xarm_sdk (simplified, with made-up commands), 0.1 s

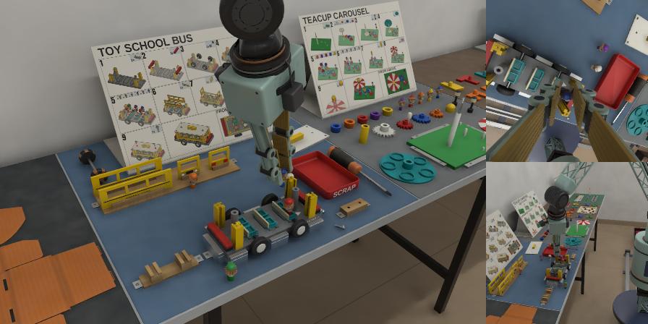R 445 -573 130, -28 -12 -95, -88 -36 30, 23. Base. Camera 860 -19 579, -44 -72 -54, -86 51 2
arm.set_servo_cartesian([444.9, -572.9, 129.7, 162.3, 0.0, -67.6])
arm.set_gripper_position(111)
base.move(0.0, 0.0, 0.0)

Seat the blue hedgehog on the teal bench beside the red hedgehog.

arm.set_servo_cartesian([444.9, -572.9, 123.7, 162.3, 0.0, -67.5])
arm.set_gripper_position(90)
base.move(0.1, 0.0, 0.0)
